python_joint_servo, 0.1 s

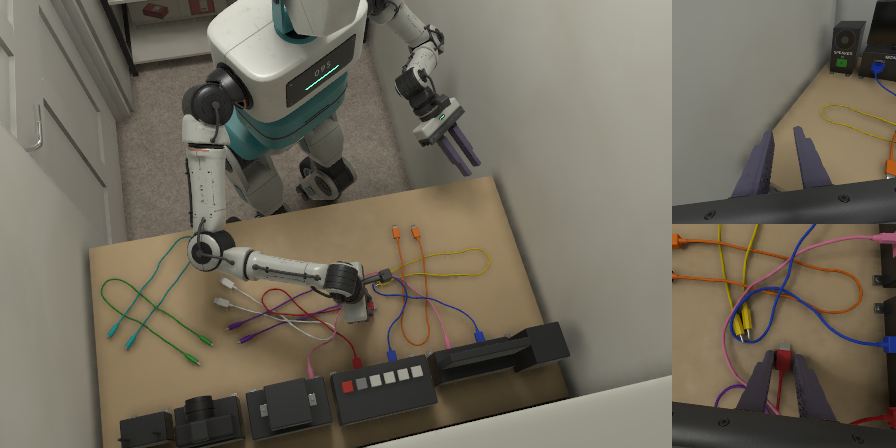R joints 50 38 -44 88 63 -89 -18, 555 -211 838, 19 24 -95, 79 -62 0, 28. L joints 17 35 -36 142 -6 -92 52, 487 203 950, 86 7 -50, 8 -100 1, 28. Torso joints 342. Base. Camera 708 -566 2255, -24 29 -93, 68 73 5
right.servo_j([0.871, 0.658, -0.761, 1.544, 1.105, -1.545, -0.310])
right.gripper.move(0.028)
left.servo_j([0.300, 0.618, -0.631, 2.472, -0.101, -1.597, 0.899])
left.gripper.move(0.028)
torso.move(0.342)
base.move(0.000, 0.000, 0.000)

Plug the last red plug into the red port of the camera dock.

right.servo_j([0.868, 0.658, -0.762, 1.542, 1.105, -1.541, -0.313])
right.gripper.move(0.000)
